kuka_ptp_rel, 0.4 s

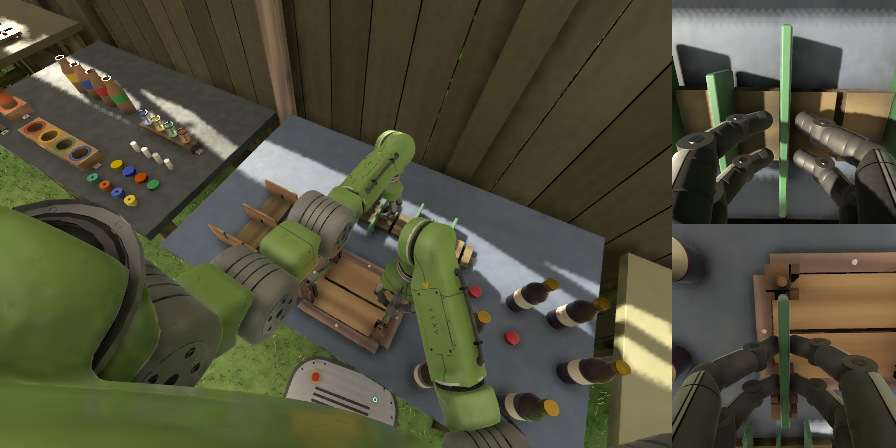R joints -29 -45 78 76 124 147 71, 331 -45 127, -7 2 -100, 19 98 1, 2, tips 18 -8 146, 18 9 146, -18 9 146, -18 -9 145. L joints -15 36 25 23 32 -102 125, 627 50 50, 0 0 -100, -21 -98 0, 18, tips 18 17 146, 18 -17 146, -18 -17 147, -18 17 146. Torso joints 763. Base. Camera 97 22 795, 49 16 -85, 32 -95 0

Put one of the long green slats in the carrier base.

R: PTP_REL {A1 -2.69, A2 4.41, A3 -17.08, A4 7.69, A5 8.41, A6 -15.37, A7 12.85}
R: GRIP(0.0)
L: PTP_REL {A1 0.15, A2 0.09, A3 -1.11, A4 0.00, A5 -0.66, A6 1.58, A7 -0.83}
L: GRIP(4.1)
L: SET_thumb({thumb_x 0.0, thumb_y -6.1, thumb_z 0.0})
L: SET_index({index_x 0.0, index_y 4.8, index_z 0.0})
L: SET_middle({middle_x 0.0, middle_y 7.2, middle_z 0.1})
L: SET_ring({ring_x 0.0, ring_y -6.4, ring_z 0.1})
